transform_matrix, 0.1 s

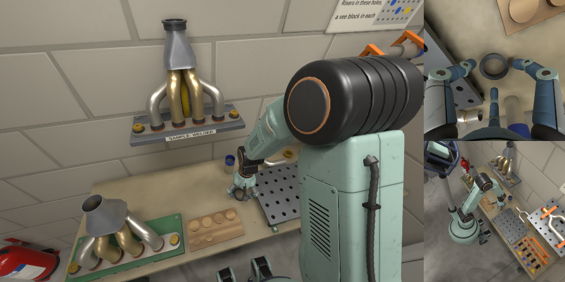R 353 -23 804, 0 0 -100, 78 63 0, 73, tips 0 -45 147, 38 22 146, -38 22 147. Base. Head -14 45. Camera 55 190 1461, 69 -18 -70, -25 -97 0
matrix: -0.630 0.776 0.003 0.353 0.776 0.630 -0.002 -0.023 -0.004 0.001 -1.000 0.804; gripper: 0.073; thumb: 0.000 -0.045 0.147; index: 0.038 0.022 0.146; middle: -0.038 0.022 0.147
base: 0.000 0.000 0.000
head: -0.251 0.779

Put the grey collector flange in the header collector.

matrix: -0.630 0.777 0.003 0.353 0.777 0.630 -0.002 -0.023 -0.004 0.001 -1.000 0.797; middle: -0.038 0.021 0.147
